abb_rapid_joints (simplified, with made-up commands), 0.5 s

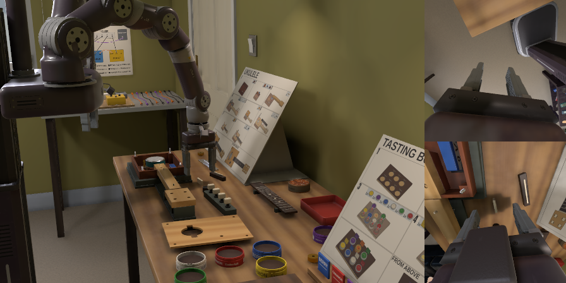R joints -28 62 32 64 1 22 -71, 439 17 50, 0 0 -100, 99 14 0, 76. L joints 73 41 26 128 0 -15 74, 128 409 137, 0 0 -100, -53 -84 0, 50. Torso joints 860. Base. Camera 40 -1588 549, 26 94 -24, 96 -27 -3
T_ROB_R: MoveAbsJ [-28.2,62.0,32.1,63.8,0.9,22.1,-70.8], v10, fine, tool0;
T_ROB_R: g_MoveTo 75.7;
T_ROB_L: MoveAbsJ [72.9,41.0,26.3,127.6,0.3,-15.1,74.5], v10, fine, tool0;
T_ROB_L: g_MoveTo 50.5;
Set_torso [859.6];
Set_base [0.0,0.0,0.0];

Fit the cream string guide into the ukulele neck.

T_ROB_R: MoveAbsJ [-28.5,67.9,31.1,59.5,-0.7,21.3,-68.5], v80, fine, tool0;
T_ROB_R: g_MoveTo 16.1;
Set_base [0.0,0.1,0.0];
